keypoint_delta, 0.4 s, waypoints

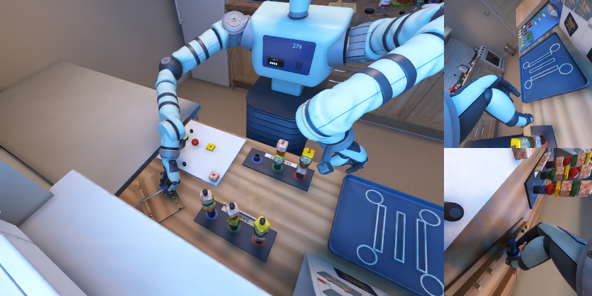R -246 606 338, -62 74 -26, 54 16 -83, 12, tips 13 22 105, 13 58 105, 5 36 62. L 247 435 272, -5 100 8, -100 -5 0, 28, tips 13 -11 105, 12 -67 105, 5 -36 62. Base. Camera 634, -6 77 64, 100 8 0

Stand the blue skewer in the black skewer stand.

R499499500507502489494498510t501509497i501490497m501500497 L433513525456472558441495542t500499500i500500500m500500500 B500500500
